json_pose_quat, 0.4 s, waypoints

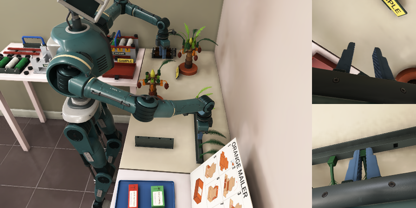R 592 -159 905, 0 -1 -100, 1 100 -1, 10. L 379 414 1011, 0 1 -100, 45 -89 -1, 35. Base. Camera 429 -978 1823, -5 75 -66, 100 7 0
{"right": {"position": [0.592, -0.159, 0.905], "rotation": [0.000, 0.004, 1.000, -0.003], "gripper": 0.010}, "left": {"position": [0.379, 0.414, 1.011], "rotation": [0.004, -0.973, -0.232, 0.000], "gripper": 0.035}, "base": [0.000, 0.000, 0.000]}

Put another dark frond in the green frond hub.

{"right": {"position": [0.587, -0.156, 0.930], "gripper": 0.000}}
